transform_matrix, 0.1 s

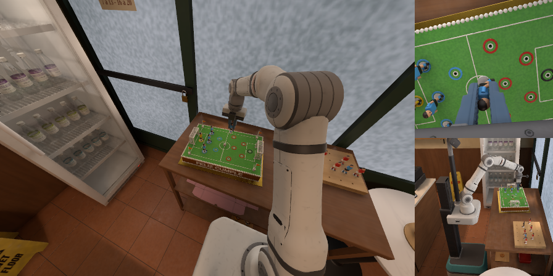R 572 274 174, 0 0 -100, -3 -100 0, 12. Base. Camera -2 181 679, 64 26 -72, 38 -92 0
matrix: 0.999 -0.034 0.001 0.572 -0.034 -0.999 -0.003 0.274 0.001 0.003 -1.000 0.174; gripper: 0.012
base: 0.000 0.000 0.000

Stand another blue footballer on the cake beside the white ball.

matrix: 0.998 0.062 0.001 0.565 0.062 -0.998 -0.003 0.320 0.001 0.004 -1.000 0.151; gripper: 0.009
